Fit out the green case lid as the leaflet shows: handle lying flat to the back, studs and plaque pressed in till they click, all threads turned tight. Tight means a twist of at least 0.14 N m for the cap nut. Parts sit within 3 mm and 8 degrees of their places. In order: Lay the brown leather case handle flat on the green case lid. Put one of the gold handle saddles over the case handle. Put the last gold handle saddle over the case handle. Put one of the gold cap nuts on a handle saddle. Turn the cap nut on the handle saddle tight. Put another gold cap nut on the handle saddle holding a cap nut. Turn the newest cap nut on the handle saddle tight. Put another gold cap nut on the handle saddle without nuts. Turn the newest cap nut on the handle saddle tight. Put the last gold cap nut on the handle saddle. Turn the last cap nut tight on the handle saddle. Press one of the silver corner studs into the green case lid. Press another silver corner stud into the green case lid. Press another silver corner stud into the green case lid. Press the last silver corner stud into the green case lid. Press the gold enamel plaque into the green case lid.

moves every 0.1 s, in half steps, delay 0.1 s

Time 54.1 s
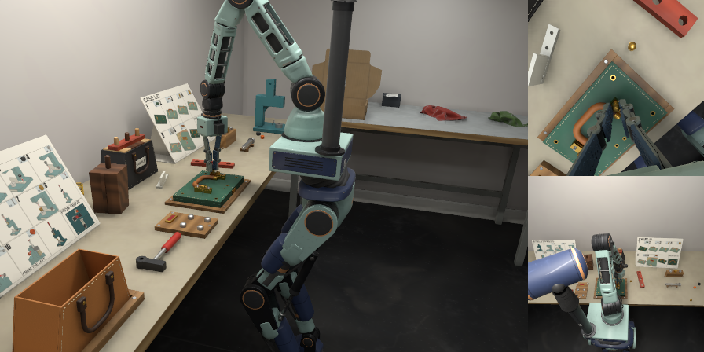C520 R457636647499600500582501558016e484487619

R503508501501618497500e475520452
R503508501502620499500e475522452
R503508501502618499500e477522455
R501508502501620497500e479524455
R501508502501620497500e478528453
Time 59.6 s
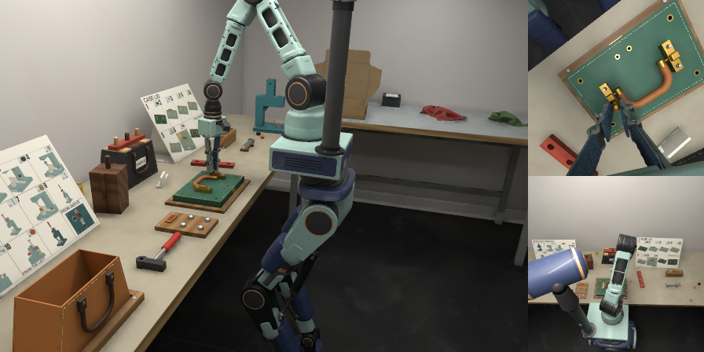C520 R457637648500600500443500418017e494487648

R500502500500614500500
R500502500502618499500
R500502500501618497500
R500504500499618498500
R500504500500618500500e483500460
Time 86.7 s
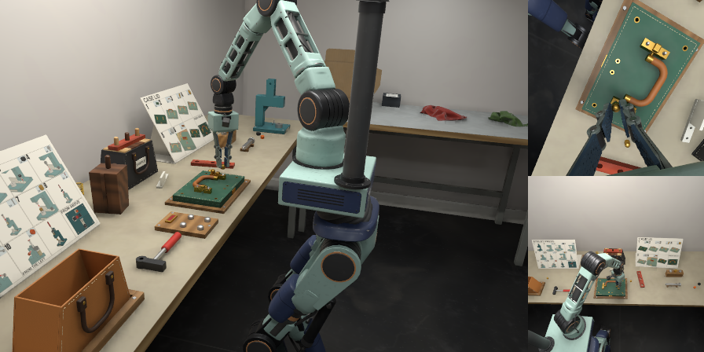C520 R468632644500600500410500456016e508495605

hold
hold
R501508504
R502516506e502510516
R501518504e504512518
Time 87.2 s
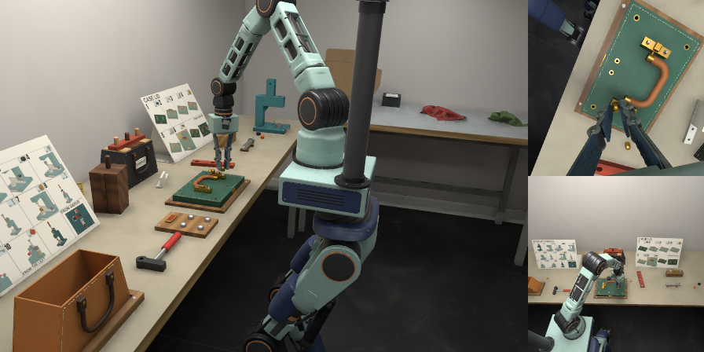C520 R468633644500600500410500456016e508495606

R501514502e505510513
R500506500
hold
hold
hold
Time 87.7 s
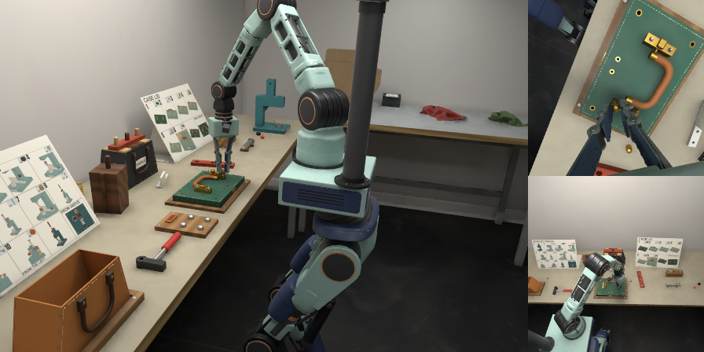C520 R468636644500600500410500456016e509497609

R500502500500550500500
R500502500500600500500
R503502501500618500500
R503502501499616498500
R503502501499616498500
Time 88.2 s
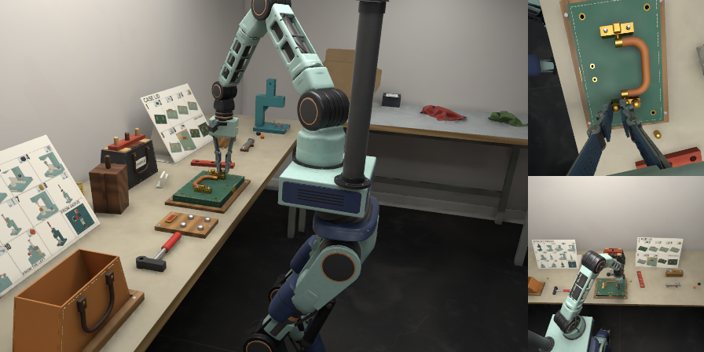C520 R468636644499600500403499525016e504497605

R503502501499618498500
R503502501499620498500e456504468
R503502501499620496500
R503502501499618496500
R503502501499618498500
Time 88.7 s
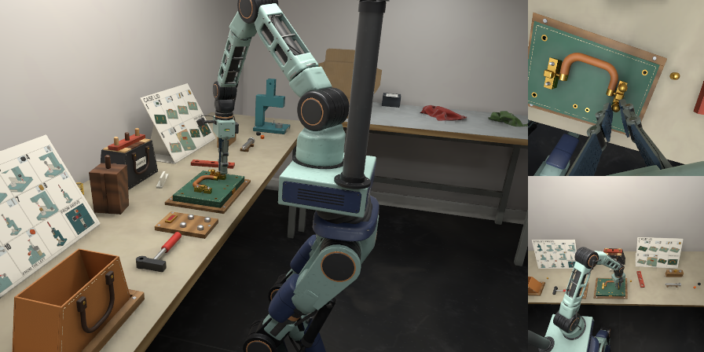C520 R468636644499600500481500598016e495497598

R504502500499618498500
R504502500499618496500
R504502500499618496500
R504502500499620498500
R504502500499618498500
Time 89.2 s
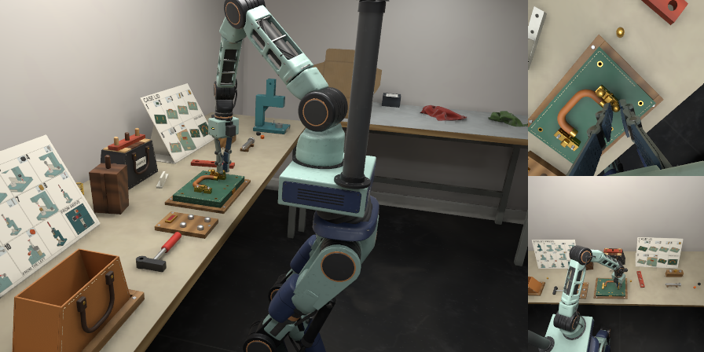C520 R467636644499600500580501560016e486500590

R504502500499616498500e459524466
R504502500501616497500
R504502500501620497500
R504502500499618498500
R504502500499618498500
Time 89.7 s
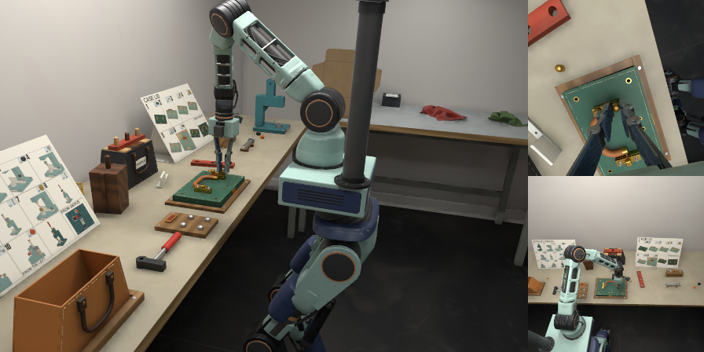C520 R467636644499600500589501454016e477505582

R505502502499618496500
R505502502499618496500
R505502502501618497500e465536470
R503502501501618497500
R503502501501616497500
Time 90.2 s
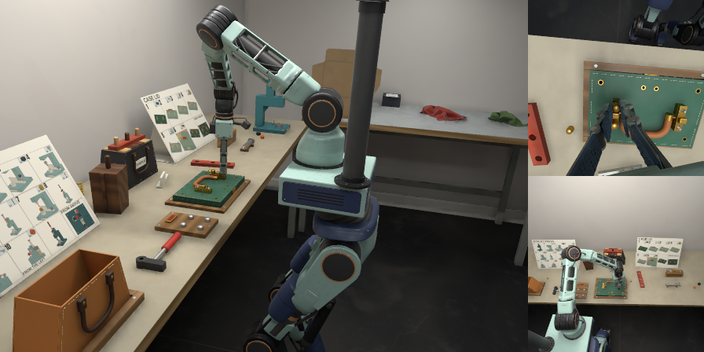C520 R468636644499600500498500400016e468512575

R503502503499620498500
R503502503499618498500e473538480
R503502503501612497500
R503502501501570497500
hold
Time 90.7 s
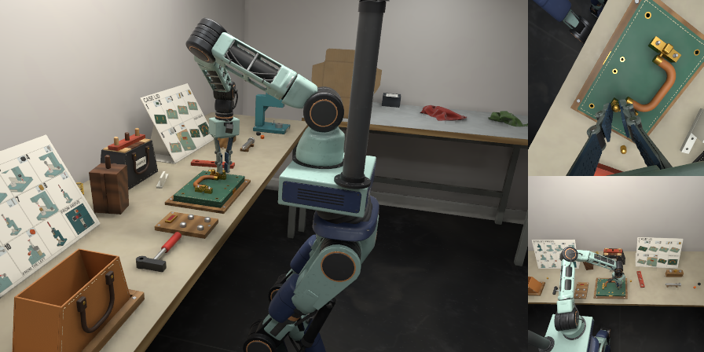C520 R468636644499600500412499452016e462521570

hold
hold
R503502501499500498510
R503502501499500498507
hold
R500500500
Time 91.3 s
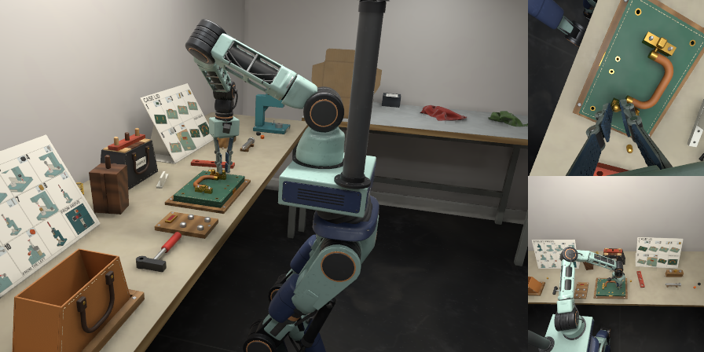C520 R468636645499600500410499456022e462522570

R500500500500472500500
R497498499500426500500
R497496499500394500500e516474509
R499496498500384500500
R499498498500382500500
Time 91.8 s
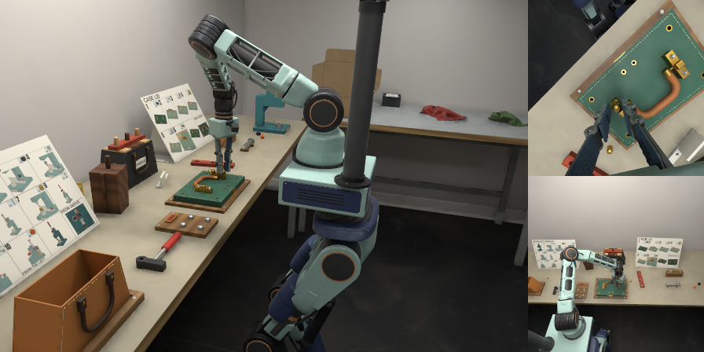C520 R468636645500600500440500420024e464518571

R500500500501382502500
R500500500501384502500e524474523
R500500500500380500500
R500500500500382500500
R500500500500384500500
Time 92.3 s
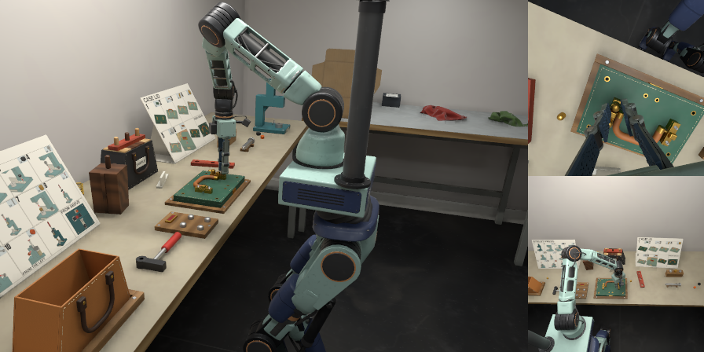C520 R468636644500600500547500412024e471510577

R500500500500384500500
R500500500500382500500
R500498500498384501500
R500500500498382501500e530482527
R500500500500382500500
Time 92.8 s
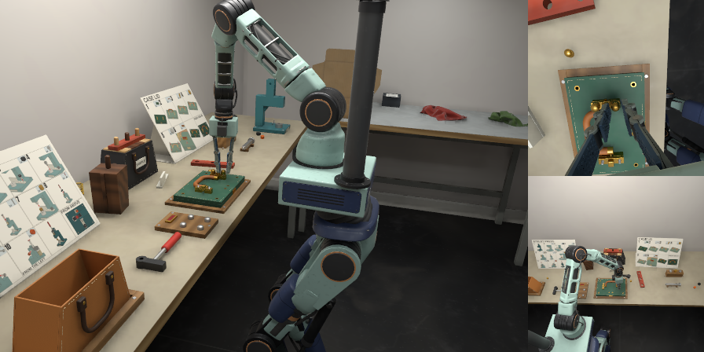C520 R468636644500600500600500504024e480503585

R500500500500384500500
R500500500500384500500
R498500501501384502500
R499500498498382501500
R500500500498382501500
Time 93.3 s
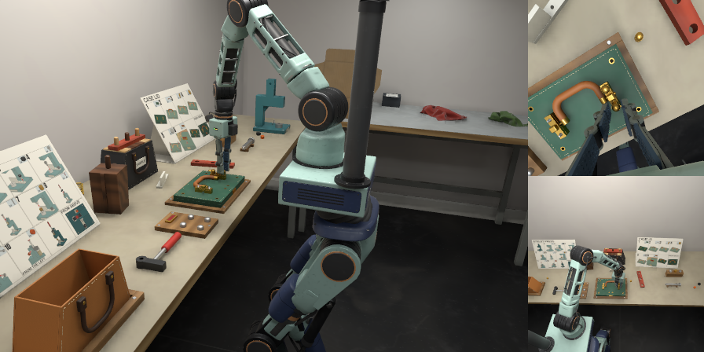C520 R468636645500600500540500592024e489498592

R500500500500384500500e530494523
R502500499501382502500
R500500500501384502500
R500498500500384500500
R499500498500384500500e528500524
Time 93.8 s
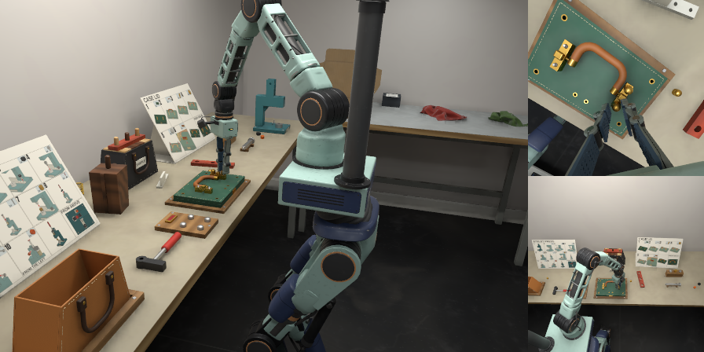C520 R468636645500600500435500576024e498497600

R500502500498384501500
R500502500498382501500
R500502500501382502500
R500500500501410502500
R500500500501458502500
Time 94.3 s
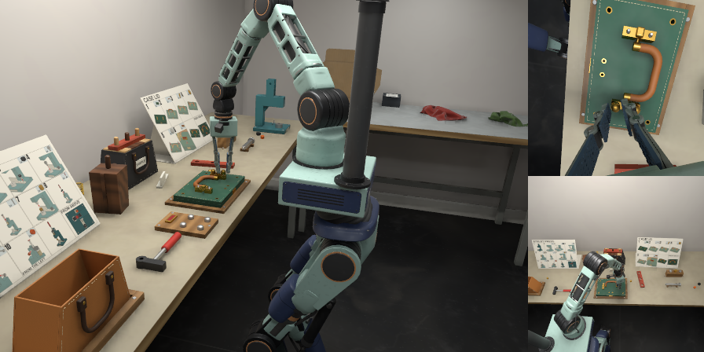C520 R468636645500600500404500473024e507497607

hold
hold
hold
R500500500499502498489
hold
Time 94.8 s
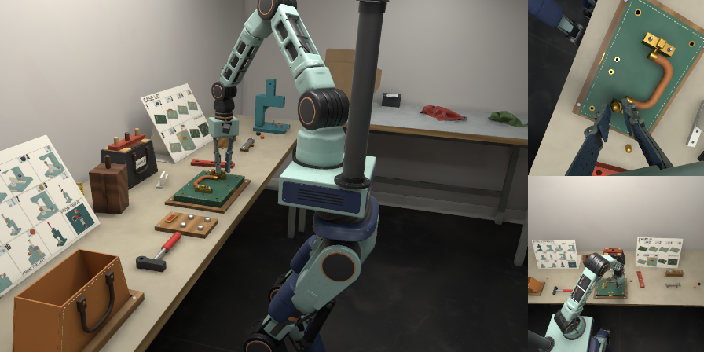C520 R468636645499600500410500456024e509497609

R500500500500500500500
hold
R500500500500526500500
R501502502500574500500e474496482
R501502502500608500500
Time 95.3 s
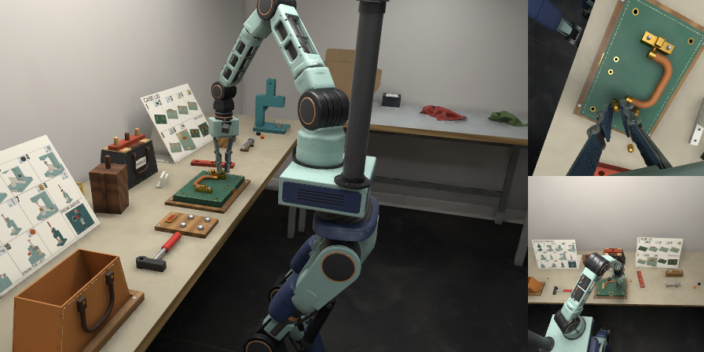C520 R468636645500600500407500464017e508497608

R501502502499616498500
R503502501499618498500
R503502501499618498500
R503502501501618497500
R502502499501614497500e458506467
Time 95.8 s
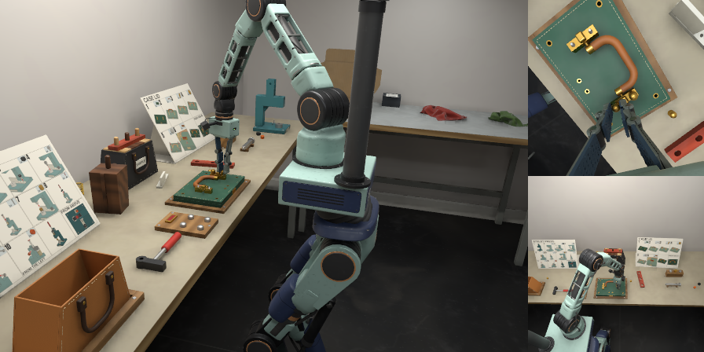C520 R468636645499600500424499566017e500497602

R502504499499618498500
R502504499499616498500
R502504499499616498500
R502504499499618498500
R502504499499618498500
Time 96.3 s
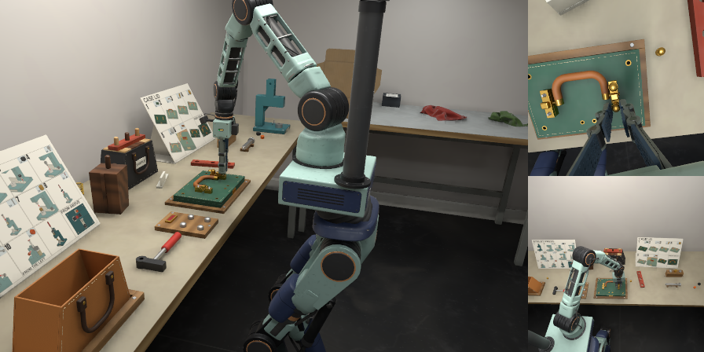C520 R468636645499600500525500597017e490498594

R502504499499618498500e458520467
R502504499499618498500
R502504499499616498500
R502504499499616498500
R501504497499616498500
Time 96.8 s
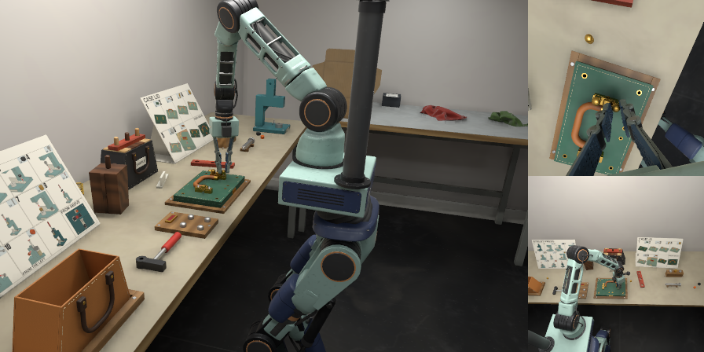C520 R468636645499600500598501519017e480502586

R501504497499616498500
R499504498499618498500e463530469
R499504498499616498500
R499504498499616498500
R499504498499616498500
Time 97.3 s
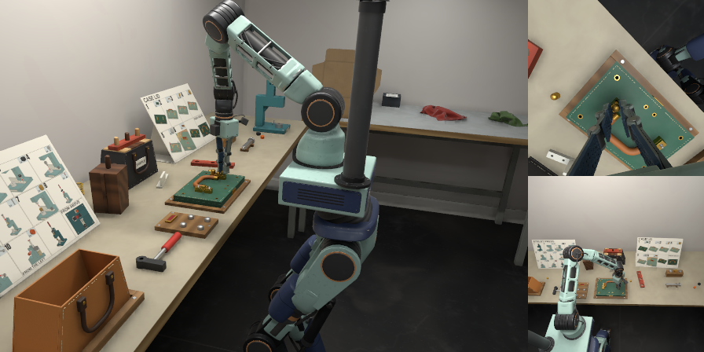C520 R468636645499600500560500420017e472509578

R500504500499616498500e469534473
R500504500502618499500
R500504500502618499500
R500504500499618498500
R500504500499616498500e477538479
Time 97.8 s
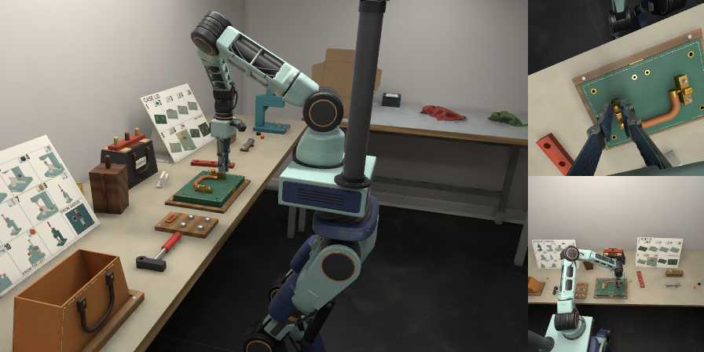C520 R468636644499600500454500411017e464517572

R500504500500590500500
R500502500502544499500
R500500500499510498510
R500500500499500498507
hold
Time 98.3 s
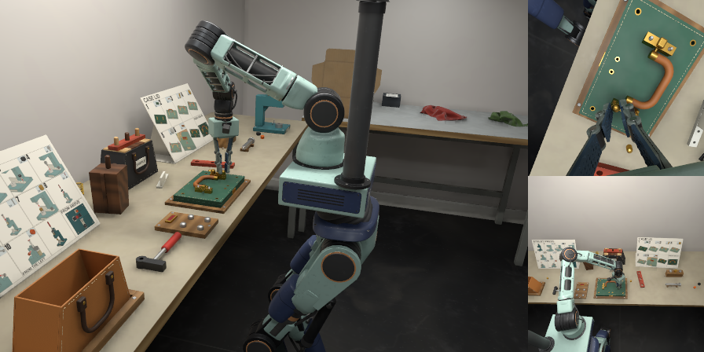C520 R467636644500600500410500457019e461522569

hold
R502500499500472500500
R502500499500426500500
R500498500500394500500e516472515
R500498500498382501500
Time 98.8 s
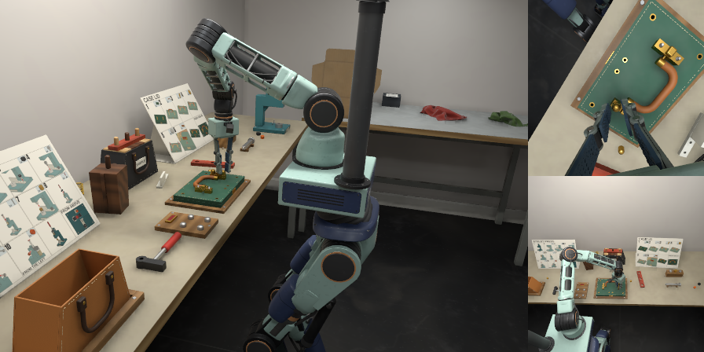C520 R468636644500600500424500435024e463520570

R500500500498382501500
R501500502501384502500e522472519
R500498500501384502500
R500500500500384500500
R500500500500384500500
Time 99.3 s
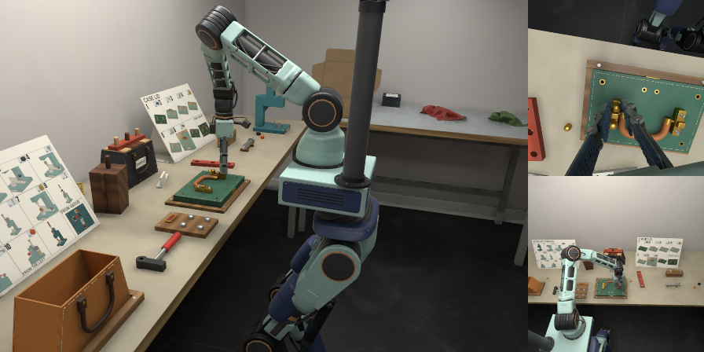C520 R468636644500600500526500403024e469512575

R500500500500384500500
R500498500500384500500
R500498500500382500500e529478525
R500500500498382501500
R500500500498382501500
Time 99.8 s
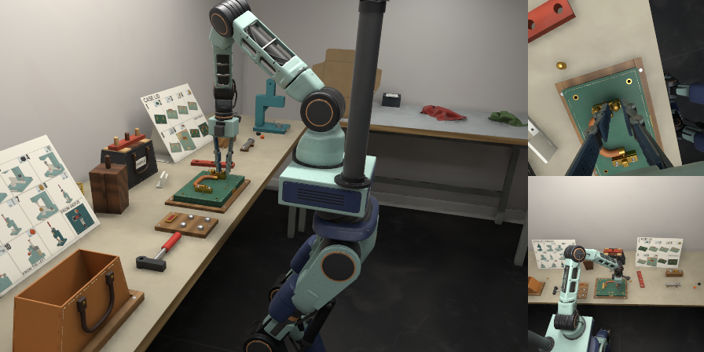C520 R468636645500600500598500481024e477504583

R501500502501382502500
R500500500500382500500
R499500498500382500500e530488523
R500498500500384500500
R502500499500384500500
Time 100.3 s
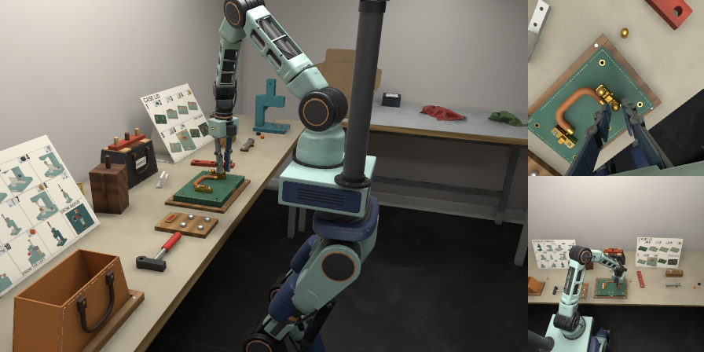C520 R468636645500600500559500581024e486499590

R500500500498384501500
R500500500498386501500
R500500500501384502500
R500500500501382502500e531494525
R500498500500382500500
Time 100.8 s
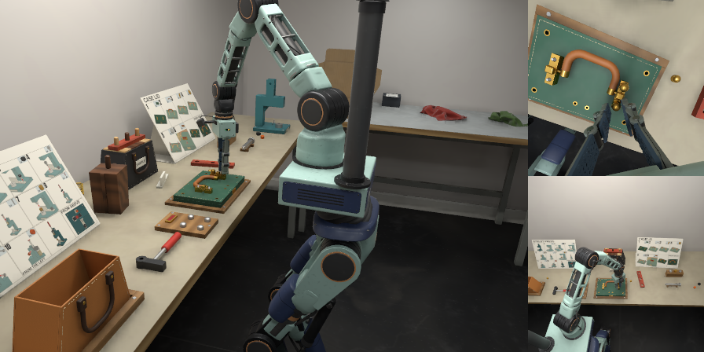C520 R468636645500600500453500589024e496497598

R498500501500384500500
R500502500499384503500
R500502500499382503500
R500502500500382500500e530504523
R500502500500410500500
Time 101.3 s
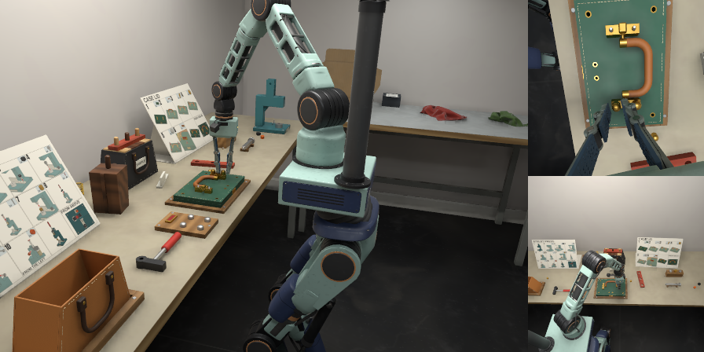C520 R468636645500600500400500496024e505497606

R500500500500458500500
hold
hold
hold
R500500500500500500488
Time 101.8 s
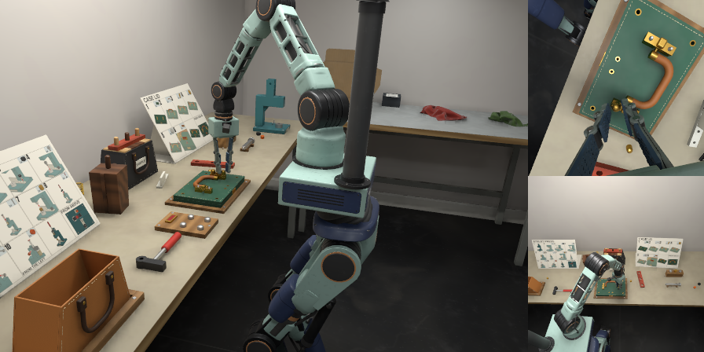C520 R468636645500600500410500456024e508498608

hold
hold
hold
hold
hold
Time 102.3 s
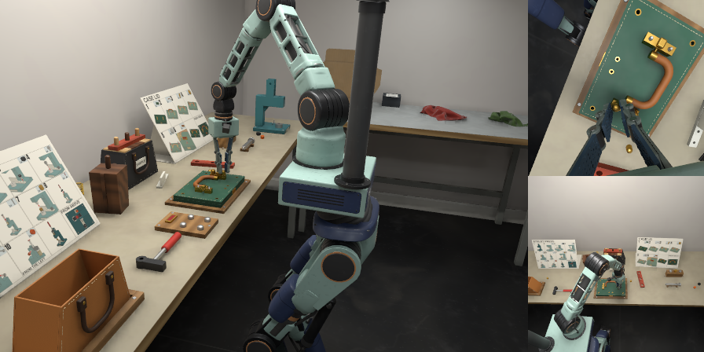C520 R468636645500600500410500456017e508498608

R500502500500526500500
R500502500500574500500
R500502500500608500500
R499504498499618498500
R499504498499620498500e458500469
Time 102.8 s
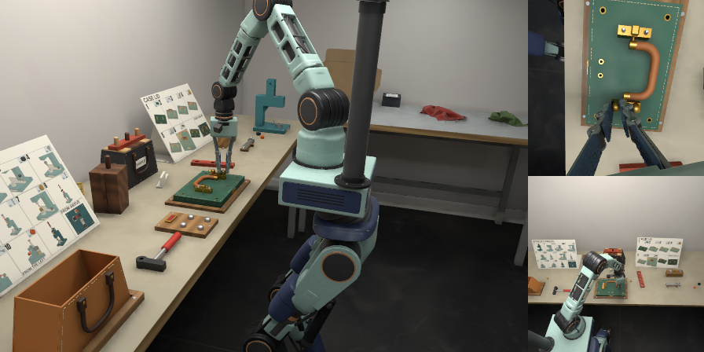C520 R468636645499600500400499502016e505497606

R499504498499618498500
R502504499499616498500
R502504499499616498500
R501506497499620498500
R501506497499618498500
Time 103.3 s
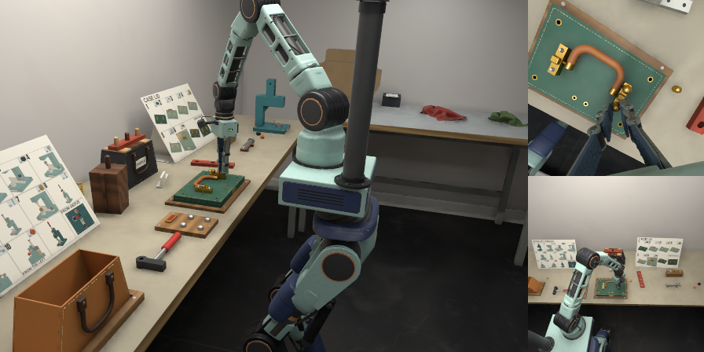C520 R468636645499600500459500591016e495497598

R501506497499618498500e456514469
R501506497499618498500
R501506497499618496500
R501506497499616498500
R501506497499618498500
